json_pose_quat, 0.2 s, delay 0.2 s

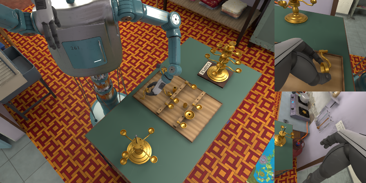R 287 -30 1455, 0 0 -100, 100 0 0, 96, tips 15 -12 123, 21 106 124, 4 106 125. L 226 313 877, -40 -57 -71, -90 39 19, 17, tips 15 -23 124, 15 -66 125, 7 -44 66. Base. Camera 909 209 1939, -54 3 -84, 15 99 -7
{"right": {"position": [0.287, -0.030, 1.455], "rotation": [0.000, 0.707, 0.707, 0.000], "gripper": 0.096, "thumb": [0.015, -0.012, 0.123], "index": [0.021, 0.106, 0.124], "middle": [0.004, 0.106, 0.125]}, "left": {"position": [0.226, 0.313, 0.877], "rotation": [0.356, 0.539, -0.753, 0.126], "gripper": 0.017, "thumb": [0.015, -0.023, 0.124], "index": [0.015, -0.066, 0.125], "middle": [0.007, -0.044, 0.066]}, "base": [0.000, 0.000, 0.000]}

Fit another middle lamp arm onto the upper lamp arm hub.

{"left": {"position": [0.273, 0.260, 0.927], "rotation": [0.248, 0.521, -0.815, 0.053], "gripper": 0.002, "thumb": [0.017, -0.041, 0.120], "index": [0.018, -0.047, 0.120], "middle": [0.007, -0.044, 0.063]}}
